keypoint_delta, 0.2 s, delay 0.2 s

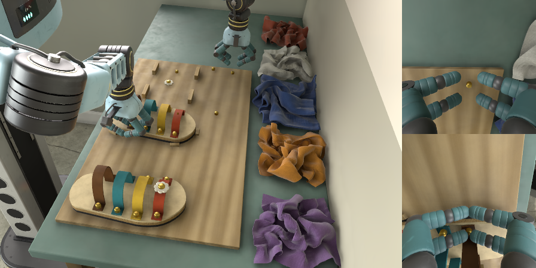R -164 638 665, 2 100 2, -96 1 30, 0, tips 19 -7 108, 19 7 108, -19 9 104, -19 -9 104. L 131 629 997, 1 100 0, 99 -1 -14, 20, tips 18 18 109, 19 -18 109, -19 -18 109, -19 18 109. Base. Camera 663, 3 69 72, 100 -4 0

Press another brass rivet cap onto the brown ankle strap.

R501500500504500498495500500t500498501i500503501m500501505r500499505 L501501500505500499496500500t500500500i500500500m500500500r500500500 B500500500
